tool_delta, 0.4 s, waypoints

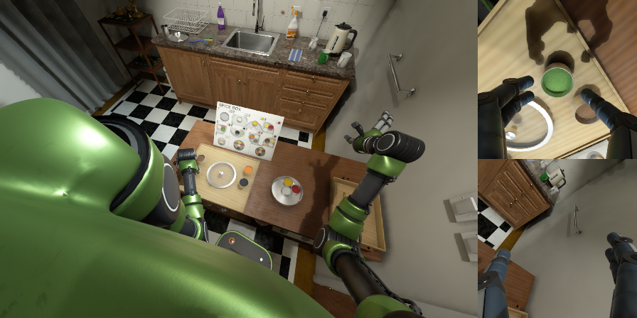R 504 478 435, 49 29 82, 51 -86 -1, 126, tips 0 -75 146, 12 74 147, -12 74 147. L -274 852 458, 0 100 0, -44 0 90, 63, tips 0 41 145, 12 -39 146, -12 -39 147. Base. Camera 1729, 0 86 52, 100 0 0

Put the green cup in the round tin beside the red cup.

R500500500t500500500i500500500m500500500 L500501530500500500501t500500500i500500500m500500500 B500500500
